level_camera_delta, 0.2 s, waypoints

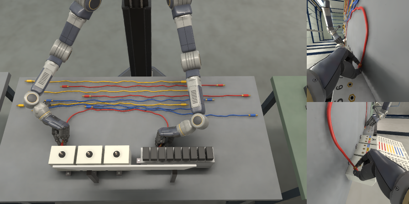R -418 1153 405, 4 61 -79, 100 -4 2, 2, tips 15 34 124, 16 57 126, 7 44 68, -10 42 59, -21 40 54. L 33 1191 397, -38 68 -63, 88 5 -47, 1, tips 14 -36 123, 16 -59 125, 7 -45 63, -10 -42 56, -22 -42 51. Base. Camera 1202, 0 88 47, 100 0 0

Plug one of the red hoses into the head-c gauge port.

R501499494504501501498t501506499i501495498m500500499r500500500l500501499 L500505501501500499499t502495498i501506498m500500500r500501501l500500500 B500500500
